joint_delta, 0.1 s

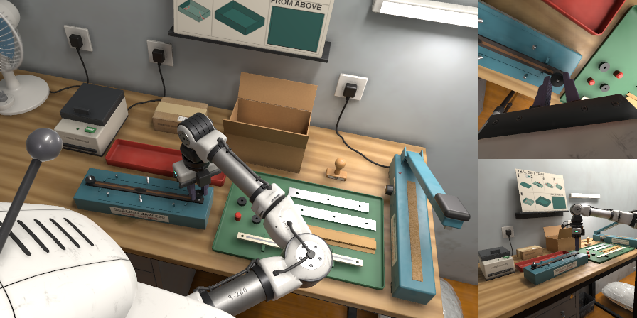R joints 56 94 -75 115 100 -102 -164, 672 11 92, 0 0 -100, 70 -72 0, 24. Torso joints 505. Base. Camera 58 -219 945, 66 14 -74, 26 -97 5

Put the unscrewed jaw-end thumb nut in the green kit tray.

R508543519477543497511490 T499 B500500500
